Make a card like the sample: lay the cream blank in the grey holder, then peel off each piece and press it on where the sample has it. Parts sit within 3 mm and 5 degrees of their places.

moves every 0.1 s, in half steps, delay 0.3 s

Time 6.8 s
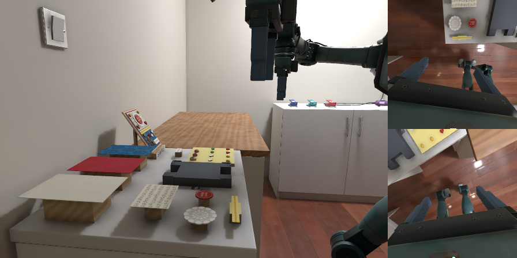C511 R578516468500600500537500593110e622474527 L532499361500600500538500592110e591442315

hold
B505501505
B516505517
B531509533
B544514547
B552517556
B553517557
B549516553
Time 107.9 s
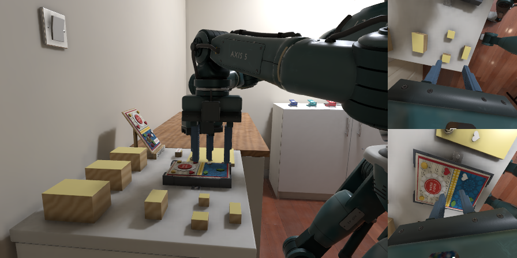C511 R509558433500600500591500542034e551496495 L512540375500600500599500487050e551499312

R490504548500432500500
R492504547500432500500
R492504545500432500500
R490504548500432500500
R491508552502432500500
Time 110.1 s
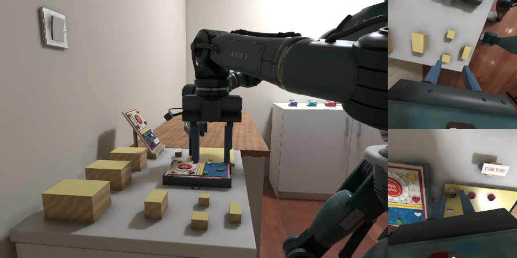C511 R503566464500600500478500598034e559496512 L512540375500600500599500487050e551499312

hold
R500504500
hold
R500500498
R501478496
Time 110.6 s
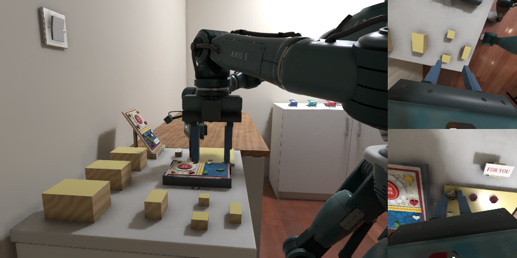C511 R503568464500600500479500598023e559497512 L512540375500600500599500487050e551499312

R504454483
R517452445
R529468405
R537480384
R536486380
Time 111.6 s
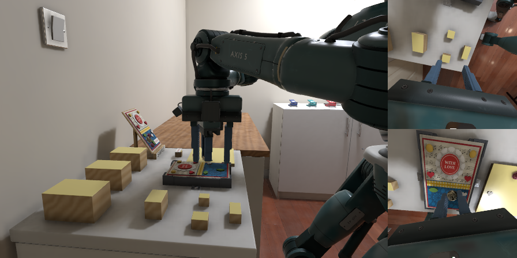C511 R514557431500600500479500598023e552494498 L512540375500600500599500487050e551499312

R503506490
R501502496500498500500
R500500500
hold
hold
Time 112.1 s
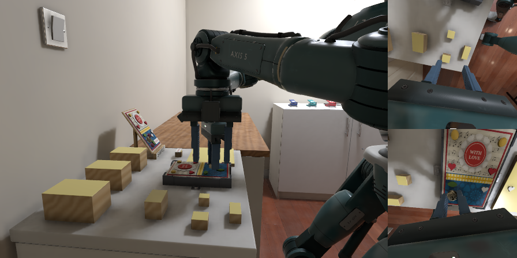C511 R517559422500600500479500598023e550495489 L512540375500600500599500487050e551499312

R500500500
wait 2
R500514500
R500528502
R502524502
R500512500
R500504500
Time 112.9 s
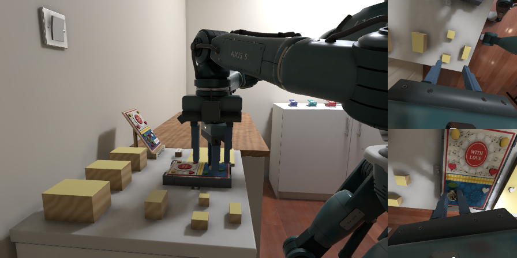C511 R517561422500600500478500598023e550496489 L512540375500600500599500487050e551499312

R500502500500500500510
R500500500500500500506
hold
hold
R500498500
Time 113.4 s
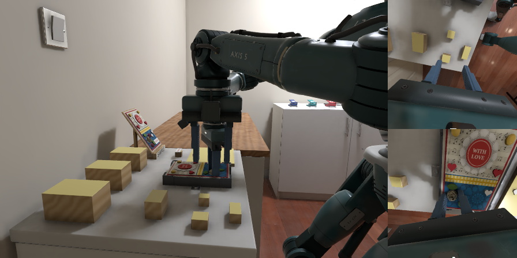C511 R517564422500600500478500598032e550498489 L512540375500600500599500487050e551499312

R500488500
R500478500
R500482500
R500492500
hold
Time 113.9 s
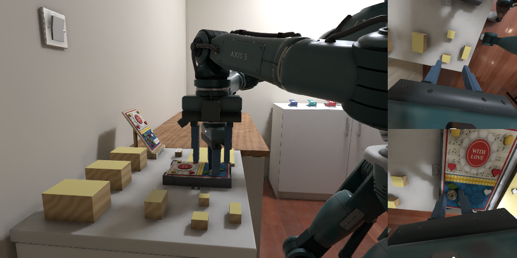C511 R517562422500600500478500598029e550497489 L512540375500600500599500487050e551499312

hold
R500500500500500500478
hold
hold
hold
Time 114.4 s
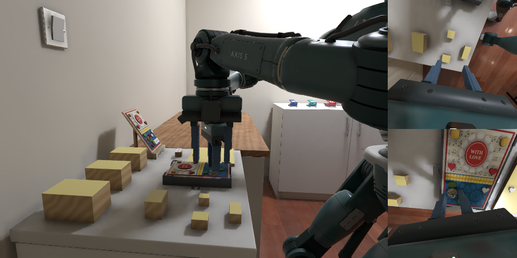C511 R517560422500600500478500598027e550496489 L512540375500600500599500487050e551499312

hold
hold
R500504500
R500508500
R500510500
hold
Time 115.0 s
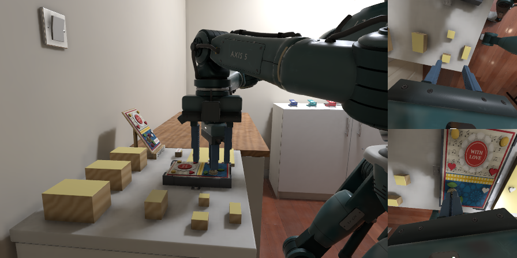C511 R517560422500600500478500598004e550496489 L512540375500600500599500487050e551499312

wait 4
R500498500
R501492504500502500500
R497482523500510500500
R493478549500520500524
R488488588500534500500
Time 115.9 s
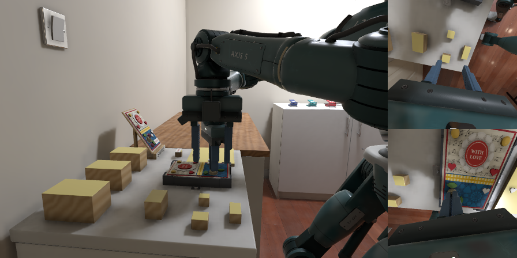C511 R517561422500600500478500598004e550496489 L512540375500600500599500487050e551499312

R486502617500546500500
R484510631500552500500
R484510631500554500500
R484510631500554500500
R483510629500552500500
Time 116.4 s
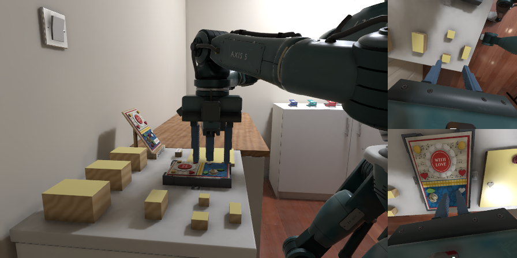C511 R515558439500600500502500600022e554494503 L512540375500600500599500487050e551499312

R483510627500550500500
R484510619500544500500
R490512590500528500500
R494514557500514500500
R498510527
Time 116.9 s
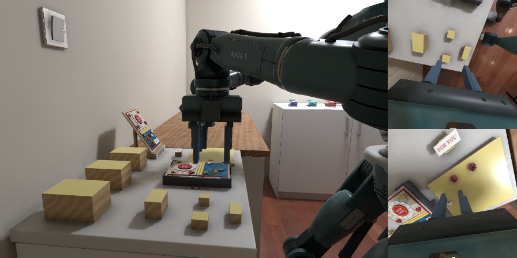C511 R510561474500600500549501587028e566494523 L512540375500600500599500487050e551499312

R497504510
hold
hold
hold
hold
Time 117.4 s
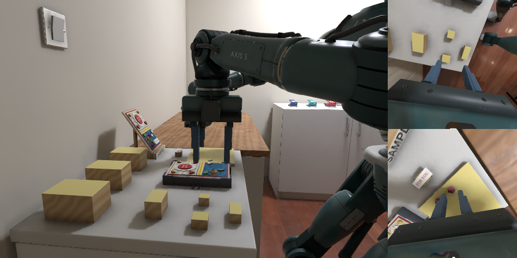C511 R508563488500600499561501579028e571495527 L512540375500600500599500487050e551499312

hold
R500516500
R500530498502500500500
R500528498
R500514500
R500504502
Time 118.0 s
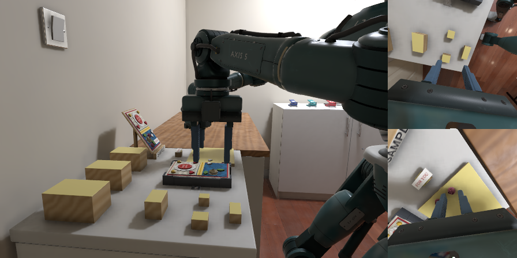C511 R508565488499600500561501579028e571495527 L512540375500600500599500487050e551499312

R500504502500500500485
hold
hold
hold
R500500500
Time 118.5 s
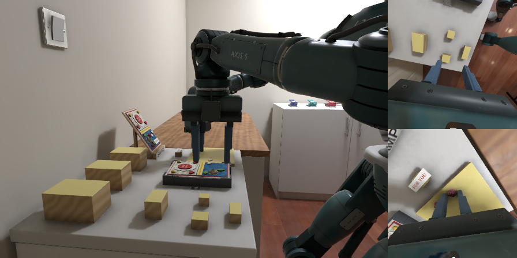C511 R507568488499600500561500579021e570497526 L512540375500600500599500487050e551499312

R503482492500500498494
R505464475
R514464438
R523478402
R527486383
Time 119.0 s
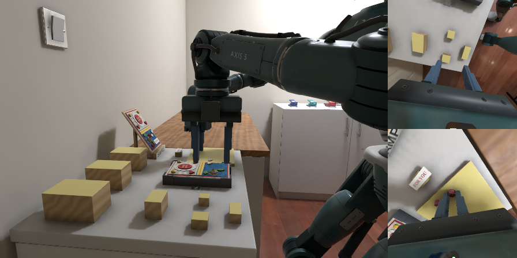C511 R508565487500600500561500579017e570496526 L512540375500600500599500487050e551499312

R526490381
R526492381
R526490381
R528490381500500502500
R528490381
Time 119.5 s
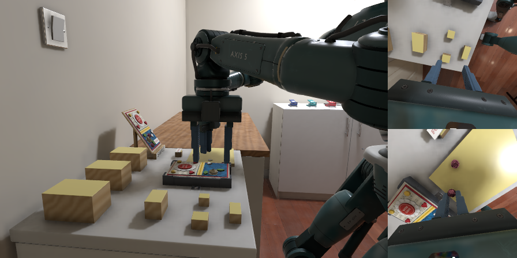C511 R515560460500600500561499579017e563496518 L512540375500600500599500487050e551499312

R527494385498500500500
R524498394
R518504423
R510508454
R505506479
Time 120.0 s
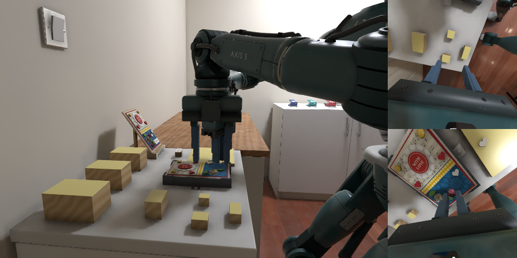C511 R522558429500600500561500579017e553497499 L512540375500600500599500487050e551499312

R501504490
hold
R500500500
hold
hold
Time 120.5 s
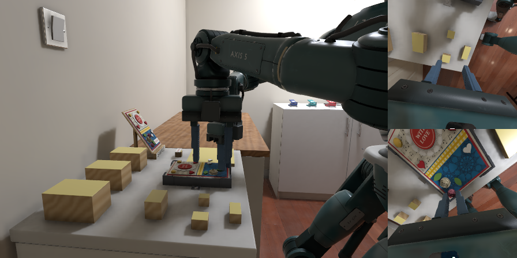C511 R524559419500600500561500579017e551499490 L512540375500600500599500487050e551499312

hold
R500514500
R502526500
R502524500
R500512500
R500504500
R500500500502500500510
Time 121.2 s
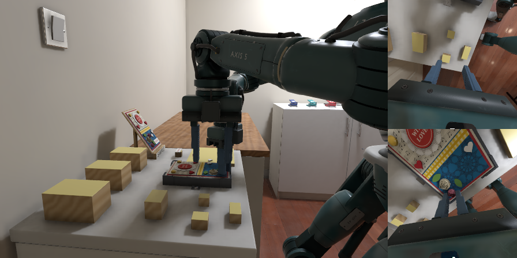C511 R525563419500600500561500579017e551500490 L512540375500600500599500487050e551499312

R500500500502500500505
R500500500
hold
R500498500
R500490500
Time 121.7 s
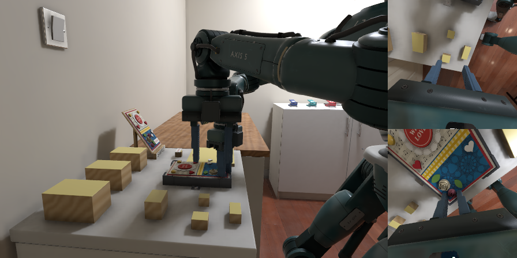C511 R525564419500600501561499579022e551501489 L512540375500600500599500487050e551499312

R500482500
R500484500
hold
hold
R500500500500500500485
hold
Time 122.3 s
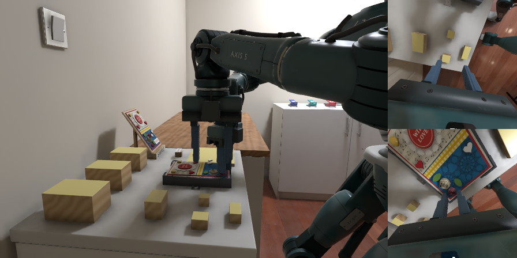C511 R525561419500600501561500579022e551499489 L512540375500600500599500487050e551499312

hold
hold
R500502500
R500506500
R500510500
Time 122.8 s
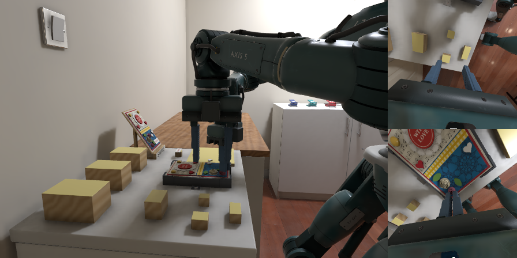C511 R525561419500600501561500579005e551499489 L512540375500600500599500487050e551499312

R500508500
hold
hold
hold
hold
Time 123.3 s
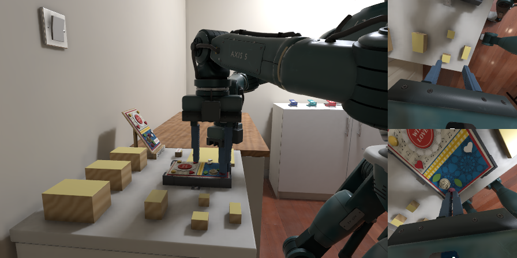C511 R525562419500600501561500579005e551500489 L512540375500600500599500487050e551499312

R500498500
R500490502500502500500
R496478517500506500500
R487472538500510500524
R473484572498520500500
R465500602498528500500
R464510618500532500500
R462512620500534500500
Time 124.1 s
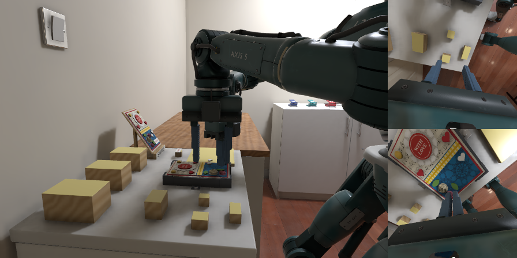C511 R523557425500600501565500576010e551498493 L512540375500600500599500487050e551499312

R460512619500534500500
R460510619500532500500
R463510612500530500500
R466512606502526500500
R476514578502516500500
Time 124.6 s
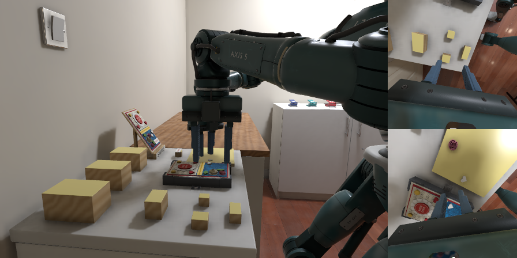C511 R512560456500600500585500553029e559497512 L512540375500600500599500487050e551499312

R484512547500506500500
R493508521500502500500
R497504508
hold
hold
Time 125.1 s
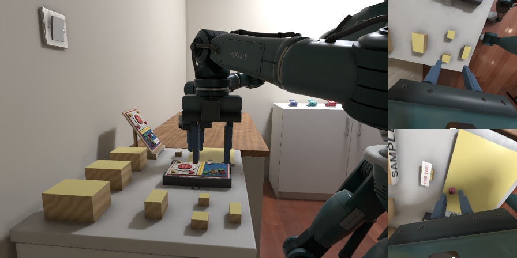C511 R505563476500600500592500539029e565497520 L512540375500600500599500487050e551499312

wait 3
R500516502
R500530502
R500528502
R500514500500500502500
R500506500
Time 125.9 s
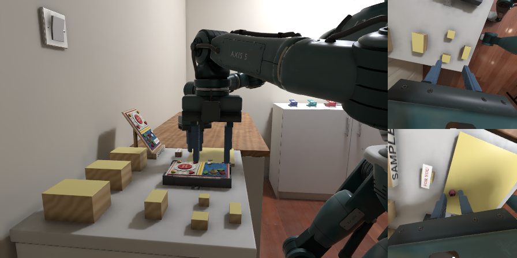C511 R505564477500600500592500538029e565498520 L512540375500600500599500487050e551499312

R500504500500500500485
hold
hold
hold
R504502499
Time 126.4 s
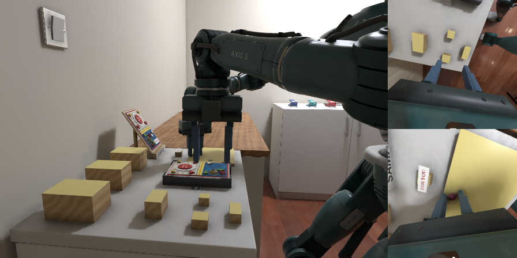C511 R505568477500600500592500538024e565499520 L512540375500600500599500487050e551499312

R506486485502500500495
R509468464
R514462425500500500500
R522472392
R523478376
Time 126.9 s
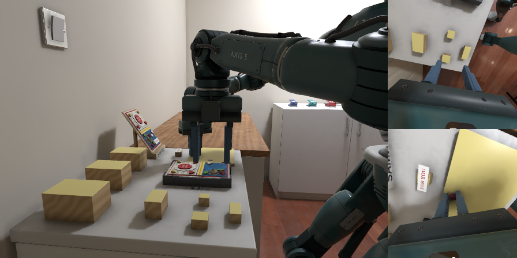C511 R505567476499600500592500538017e565499520 L512540375500600500599500487050e551499312

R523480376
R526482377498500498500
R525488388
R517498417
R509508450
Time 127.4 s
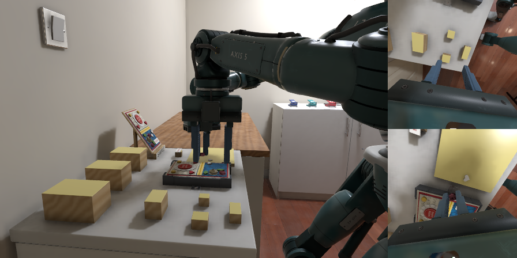C511 R511559449500600501592500538017e557498508 L512540375500600500599500487050e551499312

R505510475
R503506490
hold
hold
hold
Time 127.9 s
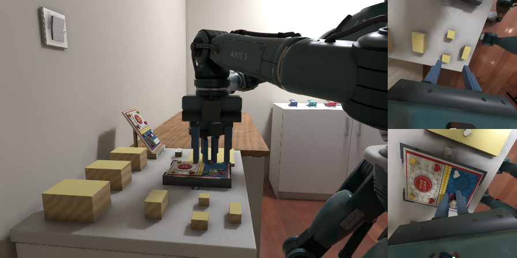C511 R515559430500600500592500538012e552499495 L512540375500600500599500487050e551499312

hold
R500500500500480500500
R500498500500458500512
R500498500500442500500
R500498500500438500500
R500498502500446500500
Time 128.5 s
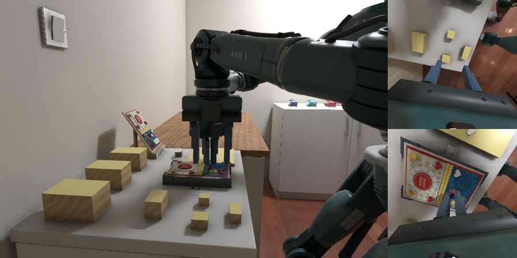C511 R515559430500600500588500547013e552499495 L512540375500600500599500487050e551499312

R500498502500458500500
R500500500500474500500
hold
R500500500500498500500
hold
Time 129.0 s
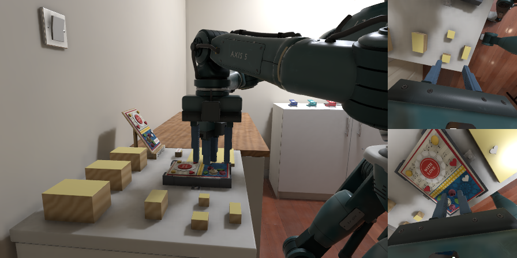C511 R515559430500600500557500582025e552497496 L512540375500600500599500487050e551499312

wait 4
R500518500500498500500
R500532500500494500500
R500528498
R500512498
hold
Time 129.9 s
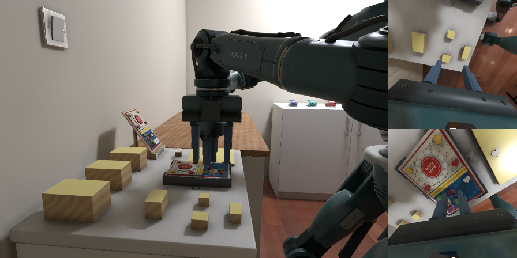C511 R515560430500600500555500584025e552498495 L512540375500600500599500487050e551499312

R500502500500500500489
hold
hold
hold
R500500502500504500500
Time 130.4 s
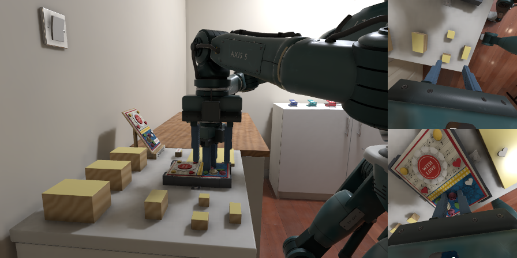C511 R515564430500600500553500585020e552499495 L512540375500600500599500487050e551499312

R500492502500518500495
R500484500500538500500
R500484498500556500500
R500490500500566500500
R500496500500560500500
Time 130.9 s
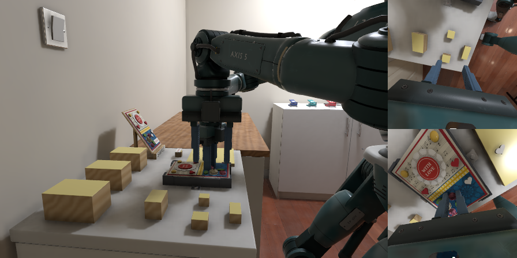C511 R515563430500600500561500579017e552499495 L512540375500600500599500487050e551499312

R500500500500546500500
R500500500500526500500
R498500500500512500500
hold
hold
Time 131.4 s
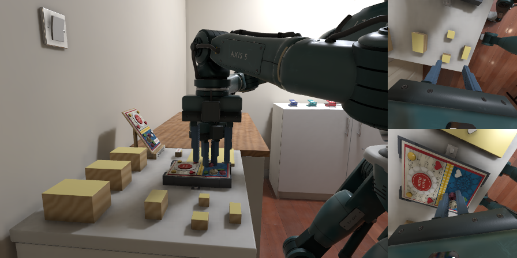C511 R515561430500600500591500541017e552500495 L512540375500600500599500487050e551499312

hold
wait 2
R502506500500502500500
R502512500500504500500
R502512500
R500506500
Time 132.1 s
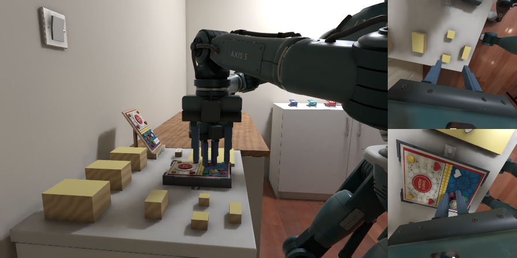C511 R515561430500600500592500538017e552500495 L512540375500600500599500487050e551499312

R500504500
R500502500500500500510
R500500500500500500505
hold
hold
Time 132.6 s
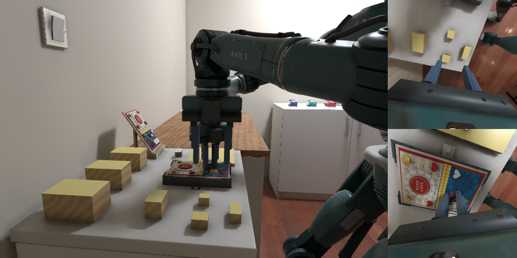C511 R515563430500600500593500537017e553501495 L512540375500600500599500487050e551499312

hold
R500492500
R500484500
R500486500
R500494500
hold
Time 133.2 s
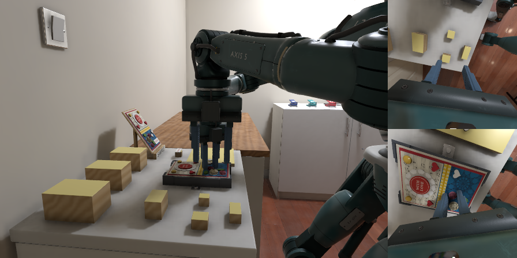C511 R515562430500600500593500537022e553501495 L512540375500600500599500487050e551499312

R500500500500500500485
hold
hold
hold
hold
R500506500
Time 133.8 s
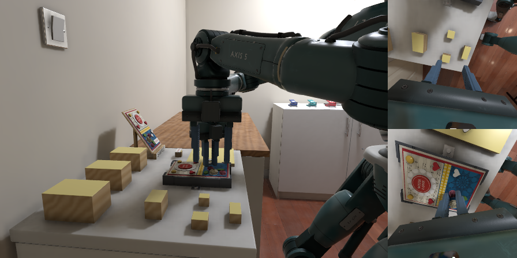C511 R515561430500600500593500537012e552500495 L512540375500600500599500487050e551499312

R500510500
R500508500
hold
hold
hold
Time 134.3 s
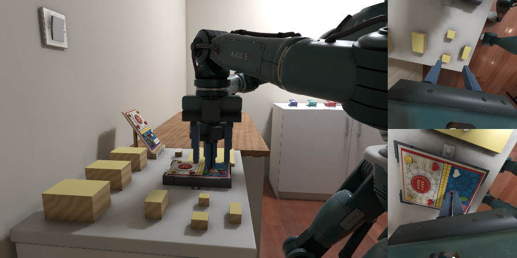C511 R515562430500600500593500537005e552500495 L512540375500600500599500487050e551499312

hold
R500498500
R500490502500502500500
R500478516500508500500
R501474536500520500520
R506488572500538500500
R510506604500552500500
R512518615500556500500
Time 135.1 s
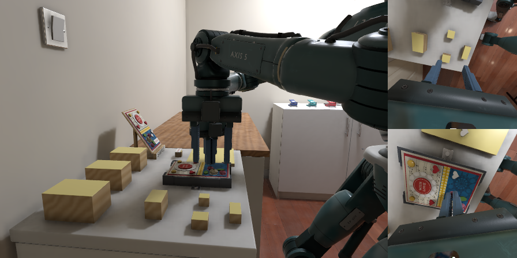C511 R515559432500600500595500533005e553499496 L512540375500600500599500487050e551499312

R510522604500548500500
R506520576500530500500
R504518546
R503512520502502500500
R501506508
